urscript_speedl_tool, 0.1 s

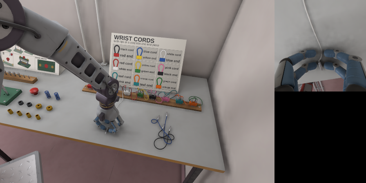R -110 625 430, -2 100 -5, 92 0 -40, 17, tips 19 -17 130, 18 17 129, -18 17 131, -18 -17 131. Camera 622, 2 67 74, 100 -3 0

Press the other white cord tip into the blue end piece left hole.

speedl(in_tool([0.000, 0.000, 0.000, 0.00, 0.00, 0.00]), a=5)
rq_move(235)
set_thumb([0.000, 0.000, 0.000])
set_index([0.000, 0.000, 0.000])
set_middle([0.000, 0.000, 0.000])
set_ring([0.000, 0.000, 0.000])
